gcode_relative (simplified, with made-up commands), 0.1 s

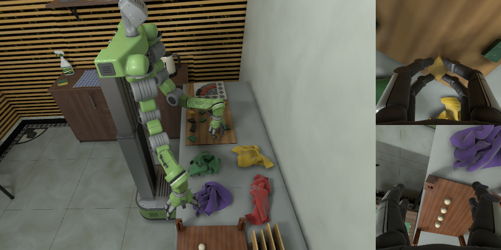R 244 -606 179, 0 0 -100, 96 28 0, 126, tips 18 -74 147, 18 74 147, -18 74 147, -18 -74 147. L 456 -15 48, 0 0 -100, 85 53 0, 16, tips 19 16 146, 18 -16 146, -18 -15 146, -18 15 146. Base. Camera 325 -1084 1129, -4 74 -68, 100 0 -6

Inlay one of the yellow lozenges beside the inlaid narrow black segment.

T2 G91 G1 X-0.2 Y8.6 Z9.3 A0.0 B-0.1 C1.0 S0.9
